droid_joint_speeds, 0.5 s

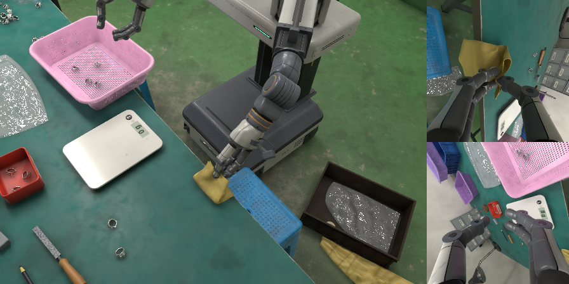R joints -34 112 121 -31 -78 -124, 639 75 1023, 71 -14 -69, -61 37 -70, 25, tips 0 -21 145, 12 20 146, -12 20 146. L joints 36 88 45 32 -53 133, 602 445 802, 72 0 -70, 70 0 72, 0, tips 0 4 146, 12 -5 147, -12 -6 147. Torso joints 477. Camera 906 789 1561, -37 -45 -81, -78 63 1

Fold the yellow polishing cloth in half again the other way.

[0.00, 0.00, 0.000, 0.00, 0.00, 0.00, 0.81, 0.000, 0.000, 0.000, 0.000, 0.000, 0.000, 0.000, 0.000, 0.000, -0.17, 0.18, 0.133, -0.29, -0.20, 0.35, 1.00, 0.000, 0.000, 0.000, 0.000, 0.000, 0.000, 0.000, 0.000, 0.000, 0.000]
